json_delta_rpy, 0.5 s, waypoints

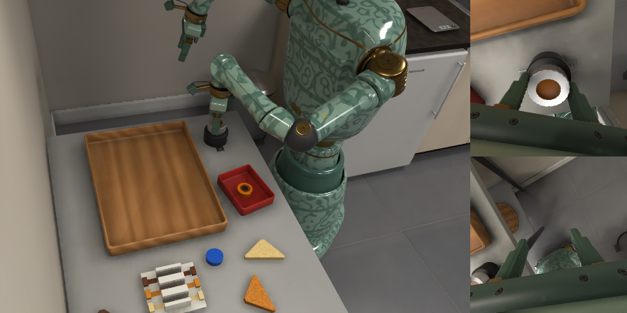R 478 -248 1027, 25 -10 -96, -38 -92 0, 66. L 473 14 925, 0 0 -100, -56 -83 0, 58. Base. Camera 1060 978 1891, -41 -59 -70, -87 47 12

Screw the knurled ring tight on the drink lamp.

{"right": {"position": {"x": 0.0, "y": 0.0, "z": -0.1}}, "left": {"position": {"x": 0.0, "y": -0.5, "z": -0.1}, "rotation": {"roll": 0.4, "pitch": -0.3, "yaw": -43.3}, "grip": 0.31}, "base": {"forward": -0.1, "left": 0.1, "turn_left": -0.1}}
